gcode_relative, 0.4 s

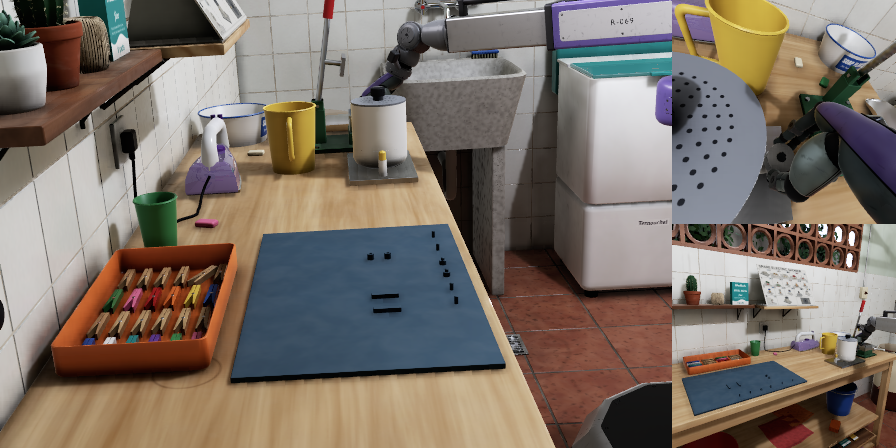R 435 -664 77, 15 28 -95, 47 -86 -18, 29, tips 14 24 122, 25 67 123, 6 70 123, -8 30 73, -17 31 65. Base. Camera 1528 1010 513, -47 -82 -32, -86 51 -6

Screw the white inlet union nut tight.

G91 G1 X-0.1 Y0.4 Z0.0 A-0.2 B-0.1 C7.7 S32.8
M100 (thumb) -1.0 -12.8 3.2
M100 (index) 0.4 9.3 2.2
M100 (middle) 0.3 6.6 2.0
M100 (ring) 0.1 -0.2 2.2
M100 (little) -0.5 -0.1 1.9
